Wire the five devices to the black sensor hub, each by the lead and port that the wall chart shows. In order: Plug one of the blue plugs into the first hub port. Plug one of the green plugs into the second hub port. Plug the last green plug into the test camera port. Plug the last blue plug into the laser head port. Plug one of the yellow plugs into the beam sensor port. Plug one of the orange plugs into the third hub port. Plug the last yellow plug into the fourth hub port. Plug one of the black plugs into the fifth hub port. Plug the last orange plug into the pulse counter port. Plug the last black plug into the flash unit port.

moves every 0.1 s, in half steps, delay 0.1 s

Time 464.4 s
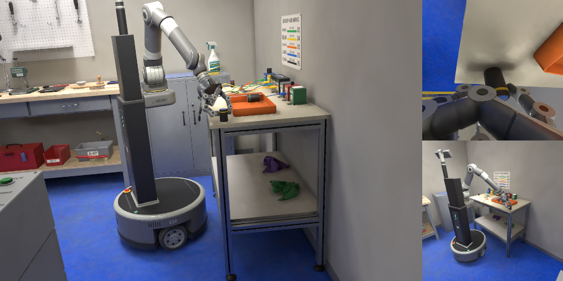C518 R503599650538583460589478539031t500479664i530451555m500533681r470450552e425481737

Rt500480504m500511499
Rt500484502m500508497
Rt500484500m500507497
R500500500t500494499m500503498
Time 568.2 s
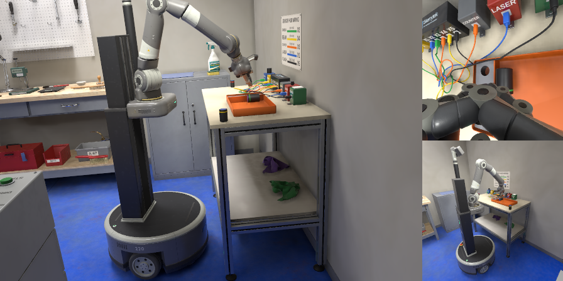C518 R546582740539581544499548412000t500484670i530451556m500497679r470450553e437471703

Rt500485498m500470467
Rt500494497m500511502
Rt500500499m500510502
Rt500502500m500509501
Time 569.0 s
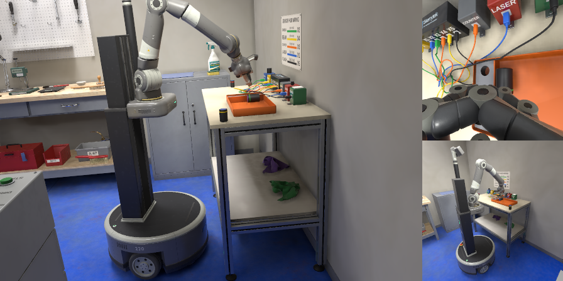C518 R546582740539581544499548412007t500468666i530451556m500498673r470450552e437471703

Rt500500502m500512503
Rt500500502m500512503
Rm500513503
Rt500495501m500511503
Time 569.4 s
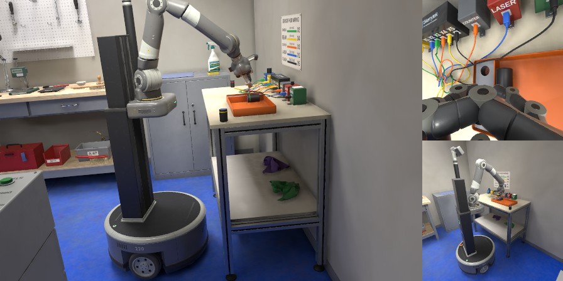C518 R546582740539581544499548412021t500468668i530451556m500512675r470450552e437471703

Rt500495501m500512502
Rm500512501
Rm500511500
Rt500499500m500510500
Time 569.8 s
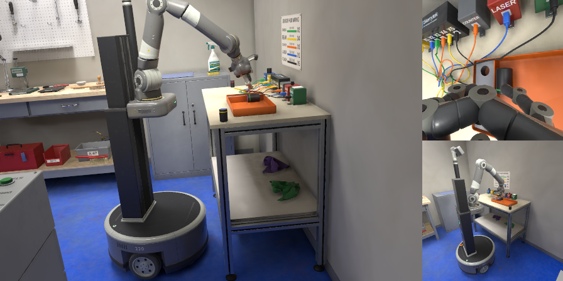C518 R546582740539581544499548412039t500464669i530451556m500526678r470450552e437471703

hold
hold
hold
hold
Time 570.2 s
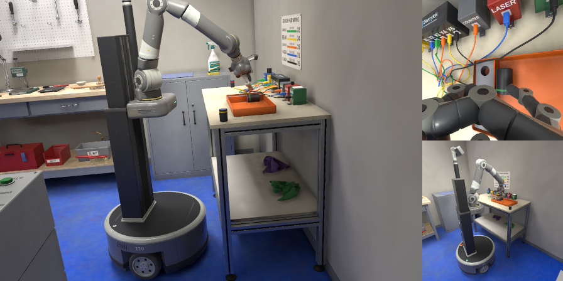C518 R546582740539581544499548412050t500463669i530451556m500536678r470450552e437471703

hold
R501514499
R503528497
R506536497
R506540497
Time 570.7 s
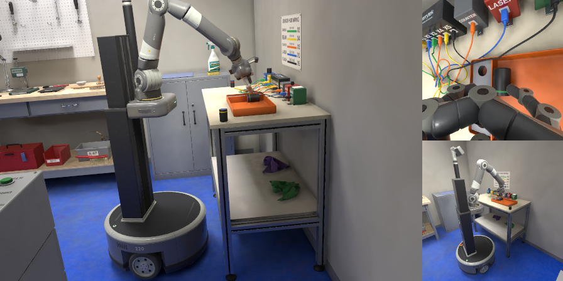C518 R547586739539581544499548412050t500463669i530451556m500536678r470450552e439472702

R504540499503500500500
R503538500
R501532501
R501528504
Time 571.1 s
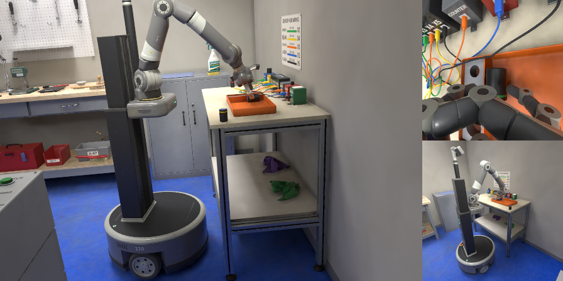C518 R548595739538580545499549413050t500463669i530451556m500536678r470450552e445476696

R501522504
R500516503
R500510503
R500506503
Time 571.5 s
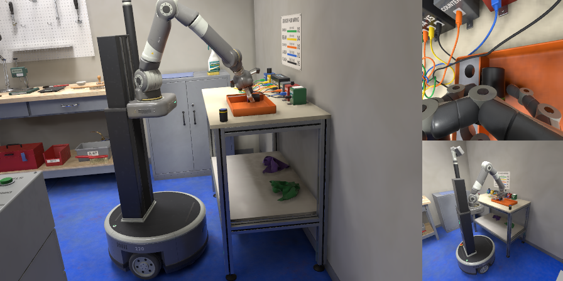C518 R548599740538580545499549413050t500463669i530451556m500536678r470450552e449478694

hold
hold
R499500501t500496500m500497500
Rt500513498m500493500
R500500500m500491500
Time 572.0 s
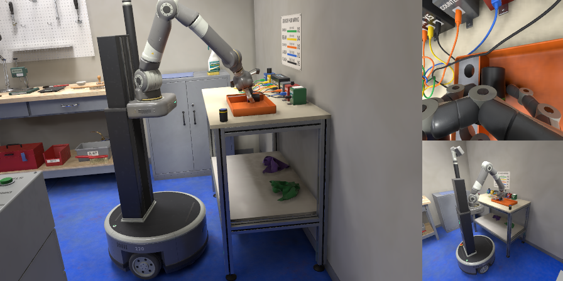C518 R548600740538580545499549413049t500462669i530451556m500535678r470450552e449478694

hold
Rt500509498m500490499
Rt500510495m500487498
Rt500510495m500484496
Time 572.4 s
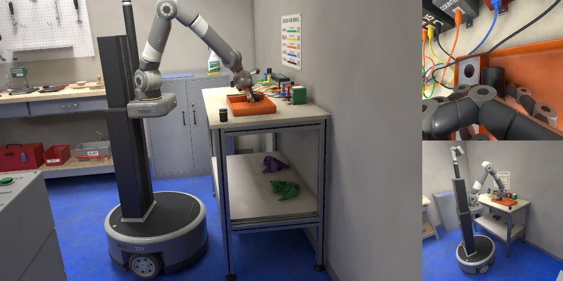C518 R548600740539580545499549413036t500473668i530451556m500532679r470450552e449478694

Rt500510495m500482495
Rt500510495m500482495
hold
Rt500509496
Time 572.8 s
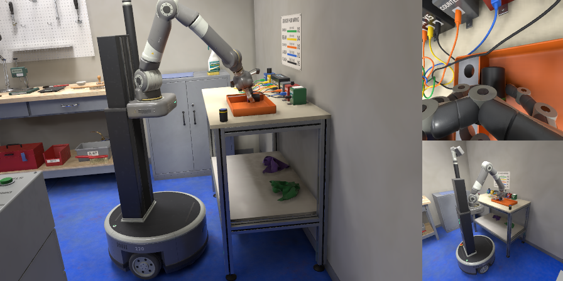C518 R548600740539581545499549413036t500473667i530451556m500532679r470450552e449478694

hold
R500500500
R499496493
R498494486497496500500
R498492480492492500500
R500490476487490498500
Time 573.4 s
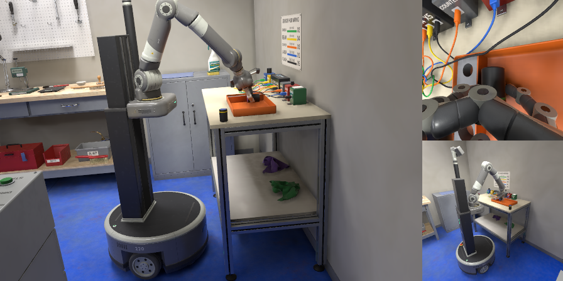C518 R548599738538581545501548412035t500473667i530451556m500532679r470450552e449478694

R498492477485490498500
R498496480482488498500
R499498484482488498500
R499500484482488498500
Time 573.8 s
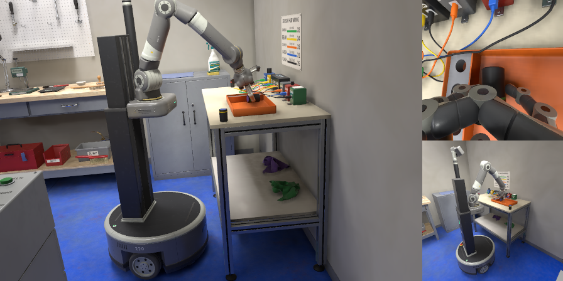C518 R547598733535586537510537407035t500474666i530451556m500532679r470450552e447476698

R498498486480488496500
R496496487480488496500
R495498488482488495500
R496498487482488495500
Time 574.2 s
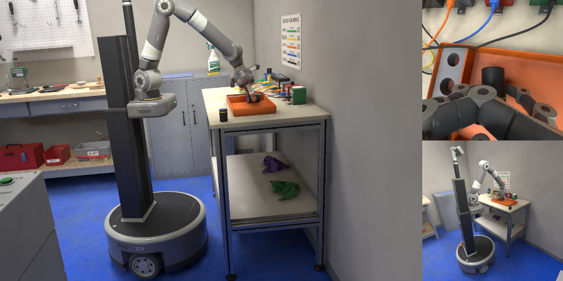C518 R547598730535589528519523405036t500473666i530451556m500532679r470450552e446475702

R495498486482488495500
R496498487482488495500
R496500487483488494500
R495502488485488495500
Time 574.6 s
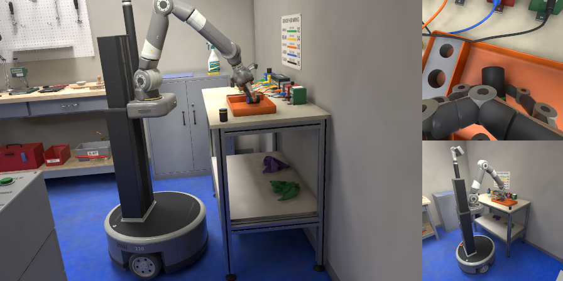C518 R546598727536591519530508405035t500473666i530451556m500532679r470450552e444473706

R495502488486490494500
R498502491487492495500
R497502494492494497500
R499502496494496497500
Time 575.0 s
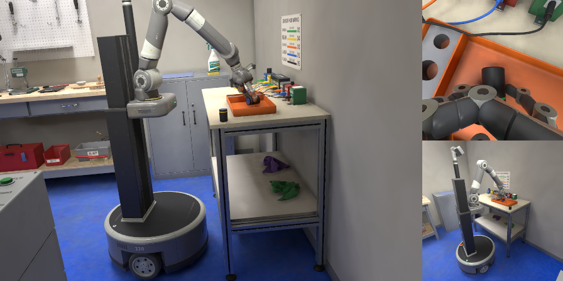C518 R545599725539591513537498407035t500474666i530451556m500532679r470450552e443472708

R497502497497498500500
R499502499
hold
hold
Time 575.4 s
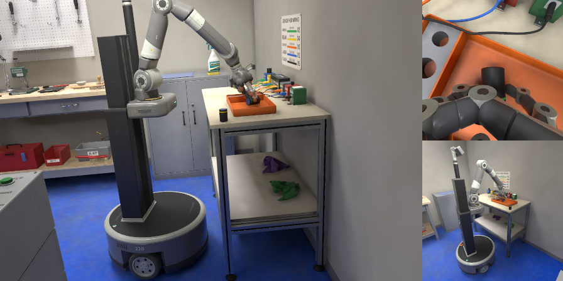C518 R545599724539591512538496408036t500472666i530451556m500531679r470450552e443472709

Rt500492500i500515482m500508500r500518480
Rt500489498i500500499m500513500r500500499
Rm500513500
Rt500493498m500506500
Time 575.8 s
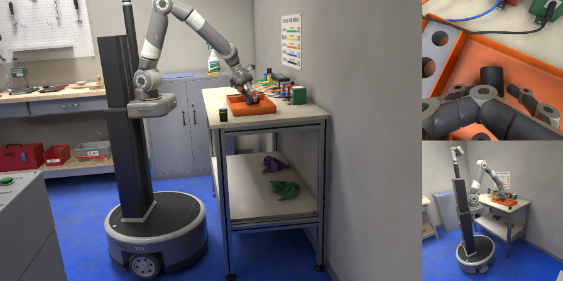C518 R545599724539591512538496408050t500466665i530449558m500539679r470447555e443472709

Rm500498499
Rm500496499
hold
hold
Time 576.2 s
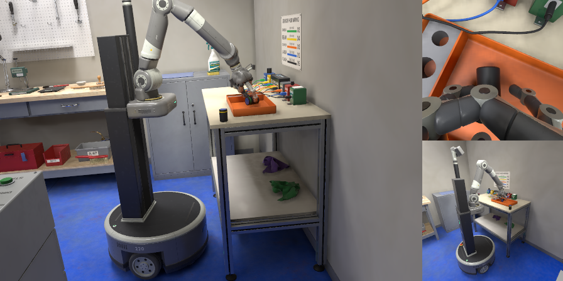C518 R545599724539591512538496408055t500461664i530449559m500540678r470447556e443472709

Rm500499500
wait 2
R500506500499500493500
R497510500499502484500
R494510500499504482500
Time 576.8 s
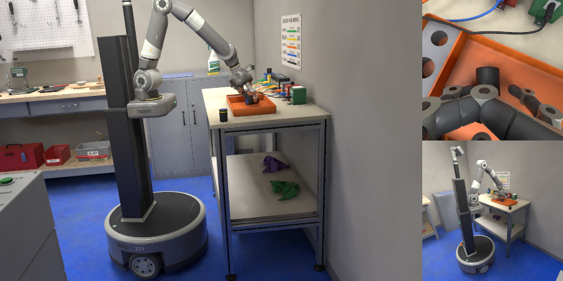C518 R545600724542590512538494408055t500461664i530449559m500539678r470447556e443472709

R494510500496504481500t500497499
R497508500496504484500t500495498
R497506500499502487500t500494498
R499504499
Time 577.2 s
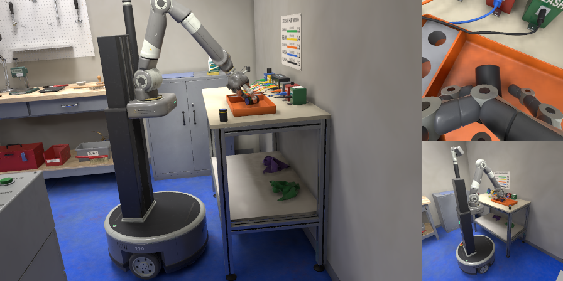C518 R545602724554584509534489407058t500458663i530449559m500539678r470447556e441471711

R499502499500500497500t500497499
hold
R500500500
hold
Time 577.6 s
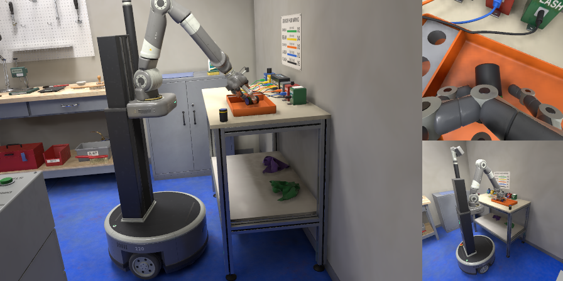C518 R544602724555583509534488407061t500454661i530449559m500539678r470447556e441471710

hold
Rt500499507m500490500
R500500500t500512507m500492502
Rt500513506m500492502
Rt500517503m500490501
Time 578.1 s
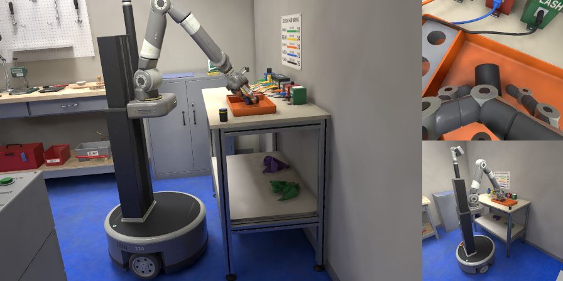C518 R545602724555583509534488407055t500455666i530449559m500533679r470447556e441472710

Rt500521499m500488499
Rt500524495m500487499
Rt500525493m500485497
Rt500520493m500480495
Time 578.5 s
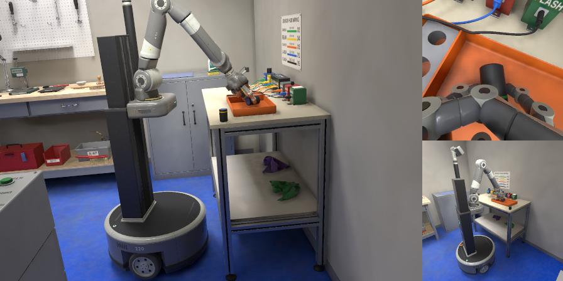C518 R545602724555583509534488407038t500471669i530449559m500533682r470447556e441472710

Rt500515495m500474493
hold
hold
R500490500494498508500
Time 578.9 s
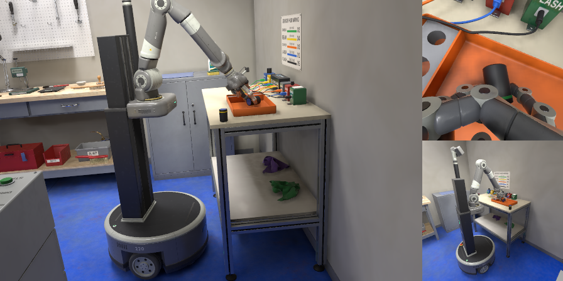C518 R545602724555583509534488407037t500478668i530449559m500538683r470447556e441472710

R500480503487492518500e494496535
R501470507481488526500e499498531
R500464500475486532500
R501464499472480531500
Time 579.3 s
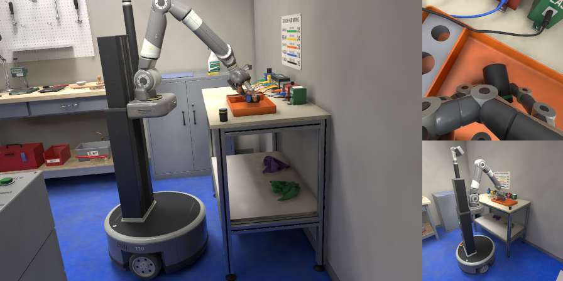C518 R544598725542591503542484411037t500477668i530449559m500538683r470447556e440471715

R503470500473476530500
R501476501473472527500
R501482501474470524500
R501484504474468522500
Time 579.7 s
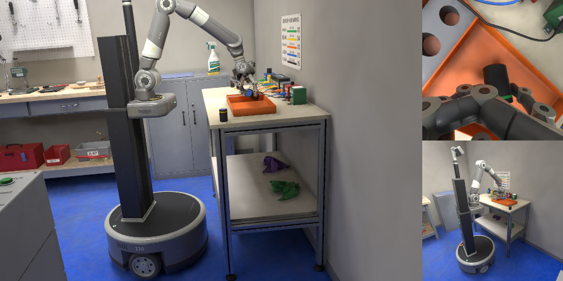C518 R544593724522597490563478425037t500477668i530449559m500538683r470447556e445473718

R501488504475466520500
R500488503474466519500
R498490504474466516500
R498490507474464513500
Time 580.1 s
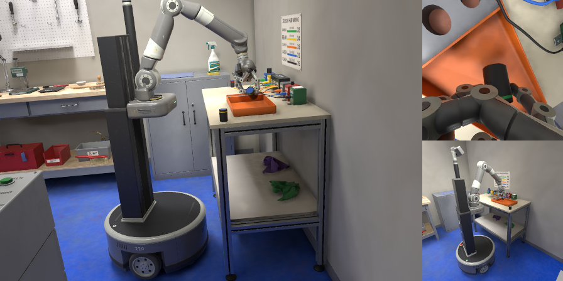C518 R544590725512596475583476449037t500477668i530449559m500538683r470447556e451475720

R497492506471464510500
R497492506471464507500
R495494507473464506500
R494494505473462503500
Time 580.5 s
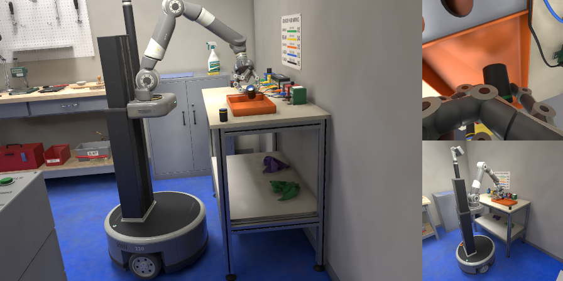C518 R543588725515590460595475479037t500477668i530449559m500538683r470447556e453476724

R493494507472462502500
R491494508472464499500
R493496507473464498500
R493498507473464498500
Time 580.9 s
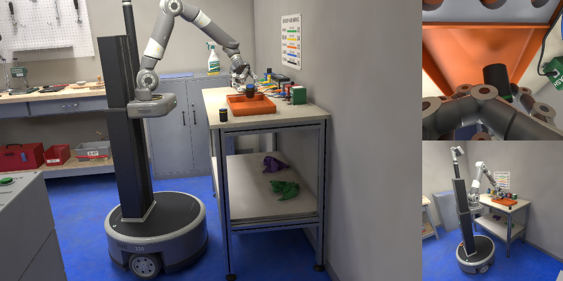C518 R542587727528580447596475513037t500477668i530449559m500538683r470447556e450475728

R493498507472464499500
R493496507476468500500
R493496504482476501500
R496498501486482499500
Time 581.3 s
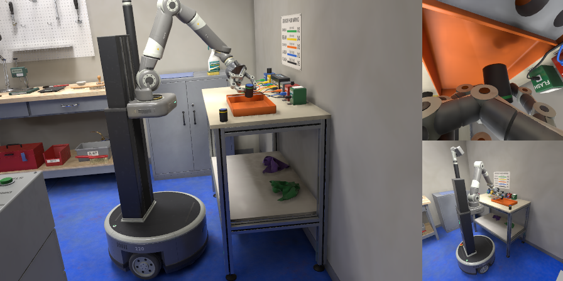C518 R541587728543570442589480541037t500477668i530449559m500538683r470447556e447474731

R497500503492488500500
R497498503496494498500
hold
R500500500500500500500
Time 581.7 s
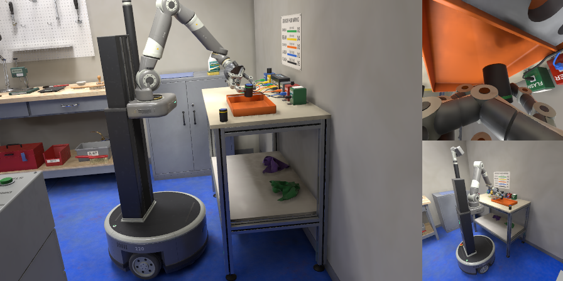C518 R541586728548566442585482550037t500477668i530449559m500538683r470447556e445474732

hold
R499498501
R492494515497494497500
R485490533493486495500
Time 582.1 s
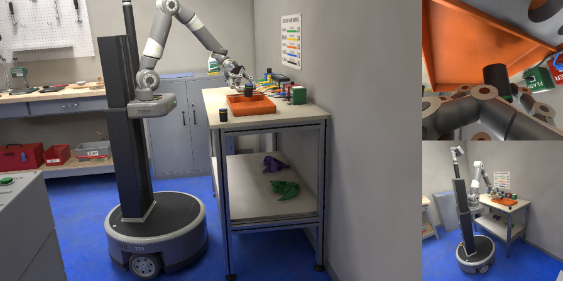C518 R540586729548566442585482550037t500477668i530449559m500538683r470447556e445474732

R478486553489478491500
R475486564486472488500
R472486567486472488500
R473488568488472490500
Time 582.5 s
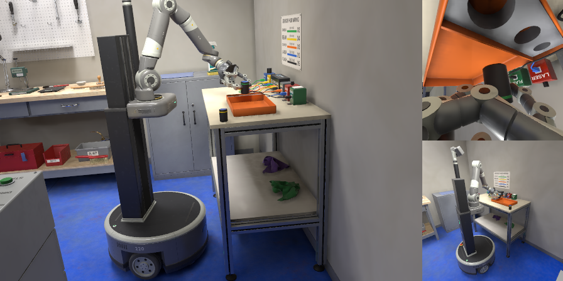C518 R536584741563557447573482566037t500477668i530449559m500538683r470447556e441472734

R473490568492474491500
R472492567495476494500
R472494567494478497500
R473496568499480499500
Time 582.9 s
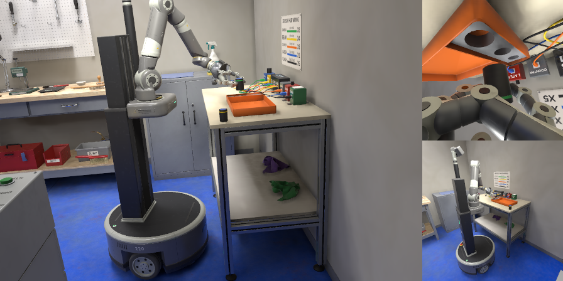C518 R530581756575550457557483580037t500477668i530449559m500538683r470447556e437472737

R475498570500480500500
R473500568501480501500
R476502568501482501500
R479502569501484501500
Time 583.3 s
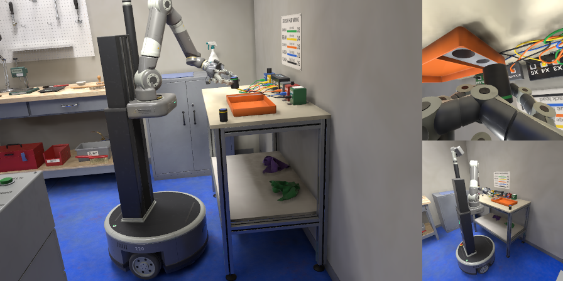C518 R524581772581550469544483588037t500477668i530449559m500538683r470447556e435471739

R480504570503484503500
R482504571503484503500
R484504572501486501500
R487504572500486500500
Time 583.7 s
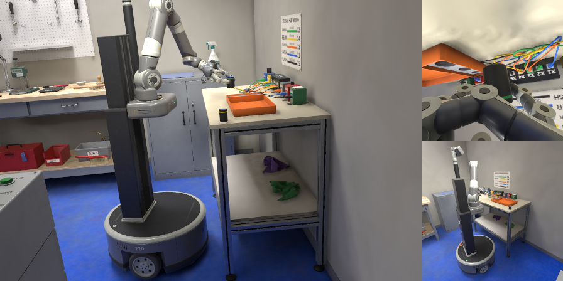C518 R520582788583552479534483592037t500477668i530449559m500538683r470447556e435472742

R493506572500486500500
R499506572501486499500
R506508574501488499500
R511510571500490500500
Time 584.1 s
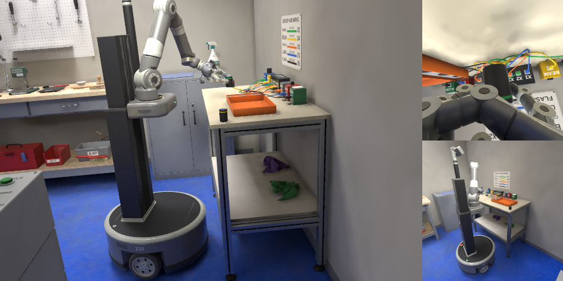C518 R519584805585551487525483595037t500477668i530449559m500538683r470447556e439475749

R519510564500490500500
R523508558501492499500
R525506548501494499500
R523508539500494500500
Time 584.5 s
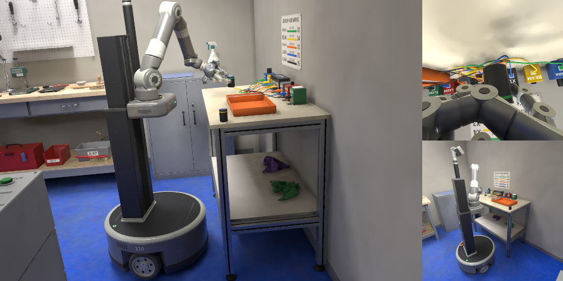C518 R523586819586551492519483597037t500477668i530449559m500538683r470447556e445481756

R521510535
R521514532503496500500
R521520529
R520524522500496500500
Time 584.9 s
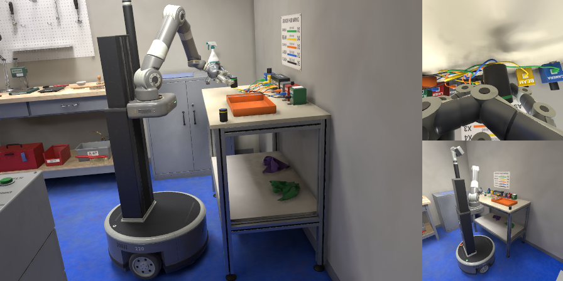C518 R528589827586551495517482597037t500477668i530449559m500538683r470447556e450485761

R513526518
R508526512
R505522506
R503518503
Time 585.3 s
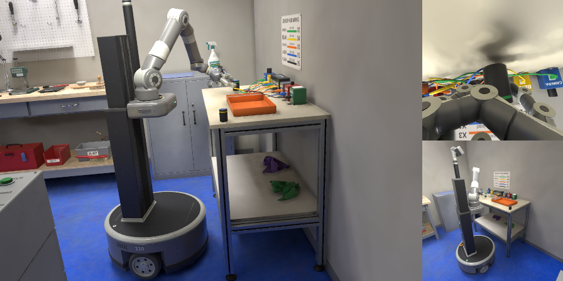C518 R531595831586551496515483597037t500477668i530449559m500538683r470447556e453490766

R501512501
R500506500
R499504499
R499504499
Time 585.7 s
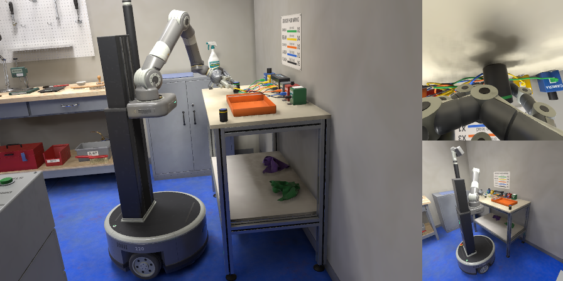C518 R532598831586551496515482597037t500477668i530449559m500538683r470447556e455492768

hold
hold
hold
hold
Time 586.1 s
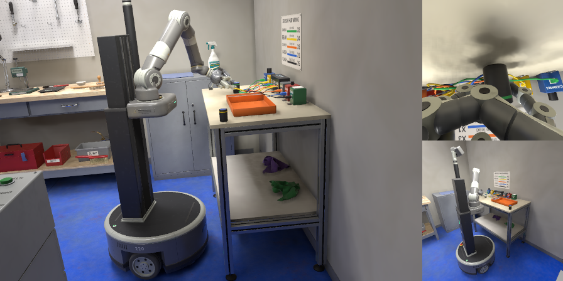C518 R532599831586551496515482597037t500477668i530449559m500538683r470447556e455492768

R499500499
hold
hold
R500500500t500492500m500505500
Rt500479503m500511498
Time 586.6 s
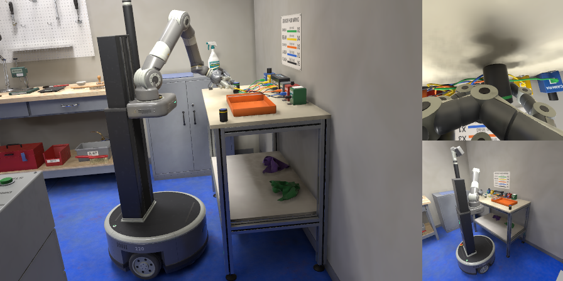C518 R532599831586551496515482597037t500477668i530449559m500538683r470447556e455492768

Rt500484500m500508497
Rt500484499m500507497
Rt500495499m500507497
Rt500501500m500504498
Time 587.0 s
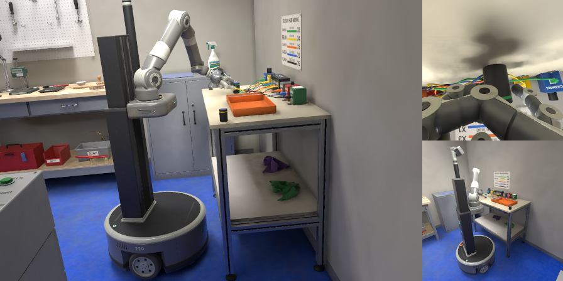C518 R532599831586551496515482597062t500461669i530449559m500546681r470447556e455492768

Rt500504500
Rm500500499
hold
hold
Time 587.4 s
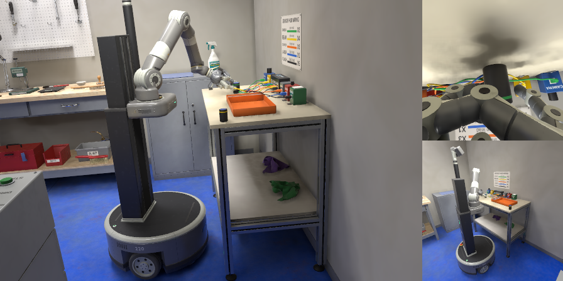C518 R532599831586551496515482597065t500462669i530449559m500550678r470447556e455492768

R493496501t500501500
R486490499
R479482501
R474478502
R472474502
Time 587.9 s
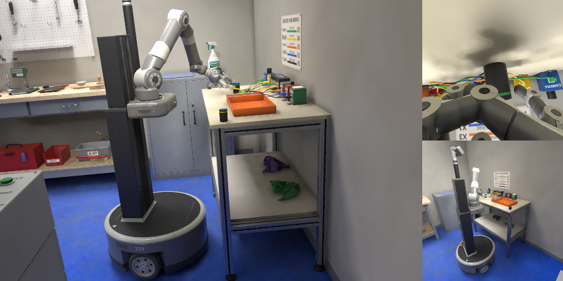C518 R529597831586551496515482597064t500462669i530449559m500550678r470447556e453490767

R469472502
R466464501
R460452501
R455432504
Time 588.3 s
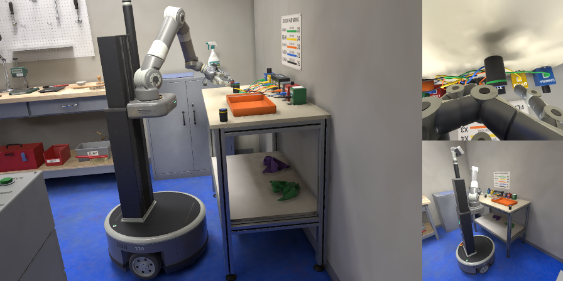C518 R522590832586551496515482597064t500462669i530449559m500550678r470447556e448486765

R450414508
R450406516
R448406526
R455420531
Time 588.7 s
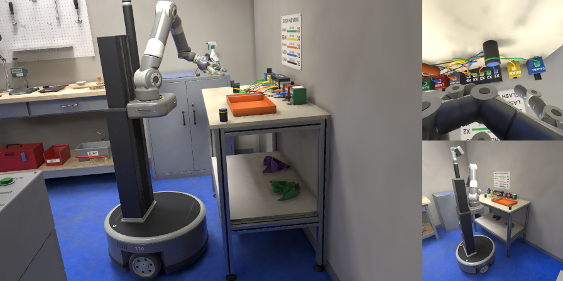C518 R511572834586551496515482597064t500462669i530449559m500550678r470447556e438479758

R463438528
R475456523
R482470516
R491484508
